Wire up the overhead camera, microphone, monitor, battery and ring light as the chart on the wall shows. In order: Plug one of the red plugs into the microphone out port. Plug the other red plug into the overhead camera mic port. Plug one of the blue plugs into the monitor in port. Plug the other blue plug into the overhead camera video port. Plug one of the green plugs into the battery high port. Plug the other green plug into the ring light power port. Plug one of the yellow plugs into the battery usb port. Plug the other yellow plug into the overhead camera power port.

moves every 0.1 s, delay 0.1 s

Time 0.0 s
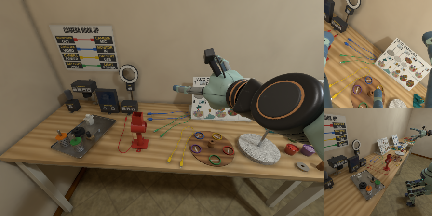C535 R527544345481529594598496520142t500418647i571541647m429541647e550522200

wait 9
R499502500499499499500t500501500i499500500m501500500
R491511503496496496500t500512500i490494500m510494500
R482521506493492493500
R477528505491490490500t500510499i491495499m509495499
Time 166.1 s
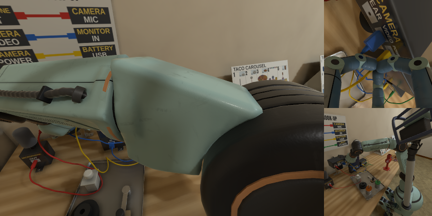C535 R427575335485578561569464563001t500491633i504503630m491506633e518523266

R499500505
R498500507
R498500508
R498501508
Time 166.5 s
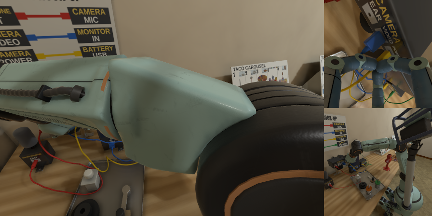C535 R426575336485578560569464563001t500490633i504503630m490505633e516524267

hold
R500501504
R501501501
R501501500
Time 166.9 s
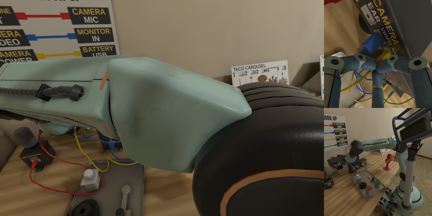C535 R427575336485578561569464563001t500490633i504503630m490505633e517523267

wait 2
Ri493495495
Rt500505496i497498497m507496494
R500500500t500497499i505502501m499500498
Rt500492500i511506502m494503499
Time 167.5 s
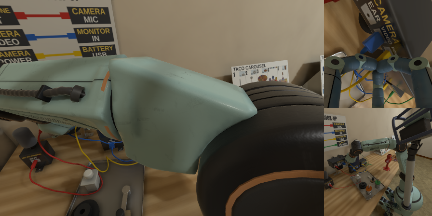C535 R427575336485578561569464563002t500490632i505503630m491506632e517523267

Rt500491501i511506503m493504501
Rt500492501m494504501
Rt500494500m498502501
Rt500496500
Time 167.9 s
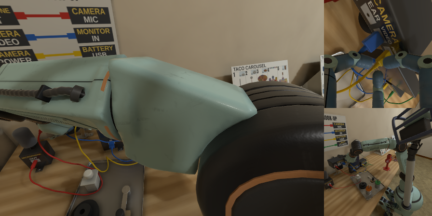C535 R427575336485578561569464563021t500481632i515509633m484509633e517523267

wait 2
Rt500499501
R500498499
R501496497t500500501
R502490493
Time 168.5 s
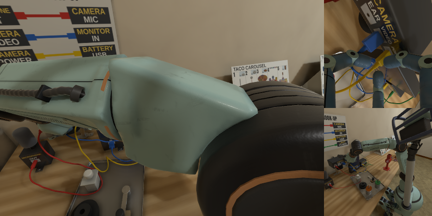C535 R427575336485578561569464563022t500480632i516509633m484510633e517523266

R503484489t500502500
R503478485
R503477484
R503484490t500501500
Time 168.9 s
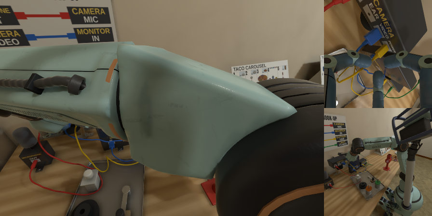C535 R428568331485578561569464563021t500481633i516509633m484510633e519522265

hold
hold
hold
R513493498499503498500t500494500i505503500m495503500
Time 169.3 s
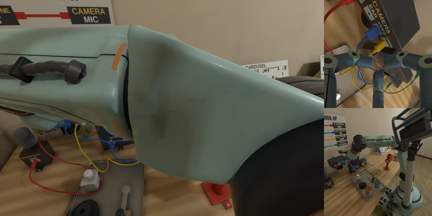C535 R429564329485578561569464563021t500482633i516509633m484510633e520521264

R528487498498505497500t500485502i516509505m484508505
R542487503498507498500t500483506i516509506m484509506
R550492509497508499500
R554495511497507500500
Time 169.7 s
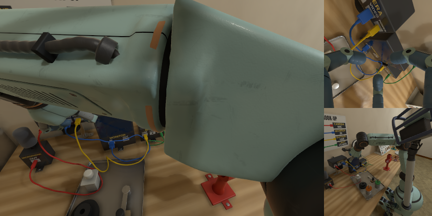C535 R439560329491579560572464559048t500468636i528516637m472516637e527519263

R555495509498506500500
R555494507500506500500
R555495506501505500500
R554496506501505499500
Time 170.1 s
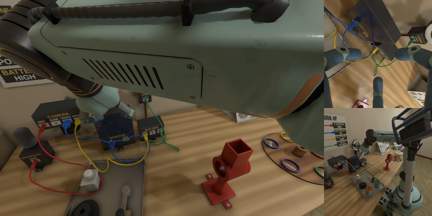C535 R463558333496581559577465553058t500464639i532519639m468519639e544515258

R555497507501505499500t500499500
R554498509501505499500
R554498509501506499500
R550497506502506500500
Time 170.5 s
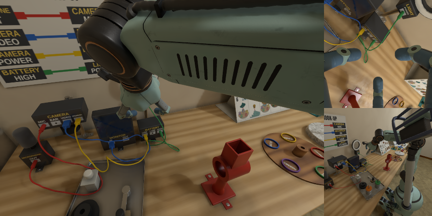C535 R491557336501580560581464546059t500463639i532519639m468519639e560514245

R543496502502505500500
R536495497501504500500
R527495494501503500500
R515496495501502500500
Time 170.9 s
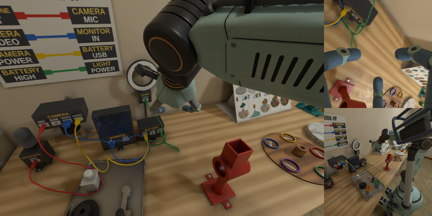C535 R508555336504578562584464540059t500463639i532519639m468519639e566514234

hold
hold
hold
hold
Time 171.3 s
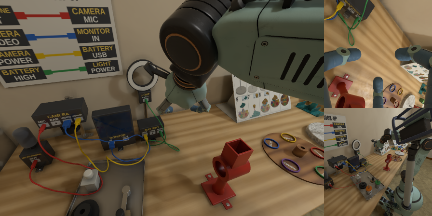C535 R511554335505578563585464539059t500463639i532519639m468519639e567514233

hold
hold
hold
hold
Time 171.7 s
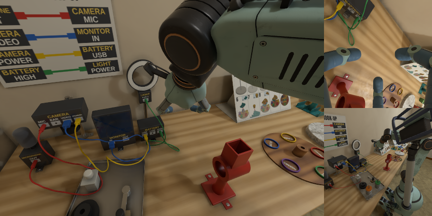C535 R511554336505578563585464539059t500463639i532519639m468519639e567514233

hold
hold
hold
hold
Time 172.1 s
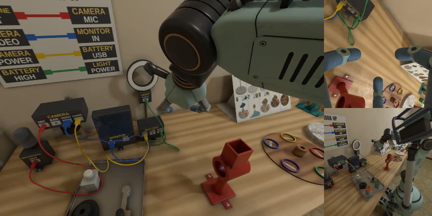C535 R511554336505578563585464539059t500463639i532519639m468519639e567514233

done
